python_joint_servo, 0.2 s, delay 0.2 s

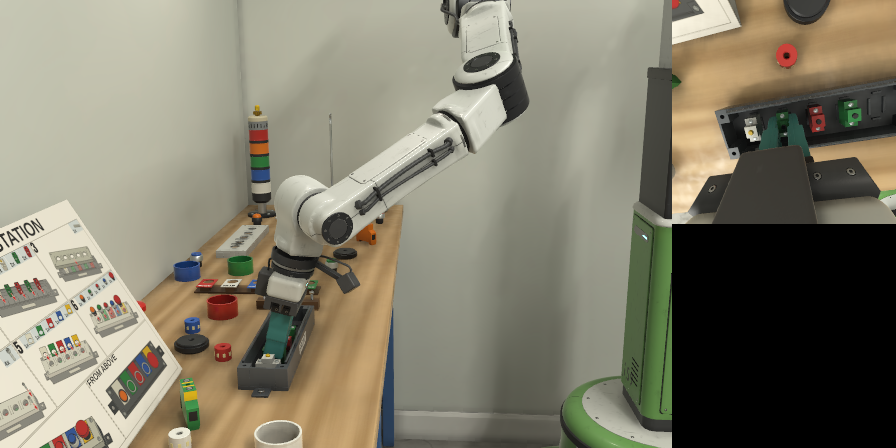R joints -96 70 112 60 -91 -50 35, 653 467 32, 24 0 -97, 0 -100 0, 15. Torso joints 540. Base. Camera 435 1451 459, 12 -97 -23, -99 -12 -3
arm.servo_j([-1.667, 1.222, 1.950, 1.047, -1.589, -0.871, 0.608])
arm.gripper.move(0.015)
torso.move(0.540)
base.move(0.000, 0.000, 0.000)

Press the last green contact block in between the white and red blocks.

arm.servo_j([-1.650, 1.188, 1.945, 0.997, -1.585, -0.856, 0.637])
arm.gripper.move(0.000)
